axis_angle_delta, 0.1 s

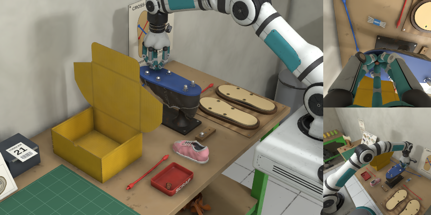R 757 -60 1009, 0 0 -100, -74 67 0, 10, tips 0 -14 147, 12 -3 146, 7 10 146, -7 10 146, -13 -5 146. Base. Camera -311 1224 1906, 53 -65 -55, -77 -64 3

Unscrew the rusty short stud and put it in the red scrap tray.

position: 0.0 0.0 -0.1; rotation: 0.00 -0.02 1.00 21.8; gripper: 0.0; thumb: 0.1 1.5 -0.8; index: -1.6 0.3 -1.0; middle: -1.1 -1.5 -1.1; ring: 1.1 -1.5 -1.1; little: 1.6 0.3 -1.0
base: 0.0 0.0 0.0
